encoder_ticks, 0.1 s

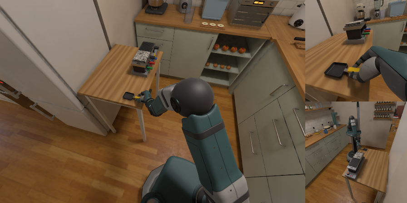R joints -59 44 114 -38 64, 354 561 23, -18 75 -63, 97 23 0, 4, tips 15 32 124, 16 59 125, 7 44 67. Torso joints 639. Base. Head 33 56. Camera 0 212 698, 47 30 -83, 54 -84 0
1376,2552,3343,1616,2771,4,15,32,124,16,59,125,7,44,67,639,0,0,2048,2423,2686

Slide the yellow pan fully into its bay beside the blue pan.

1381,2529,3347,1636,2772,0,17,50,117,19,41,118,7,44,64,639,0,0,2048,2422,2686
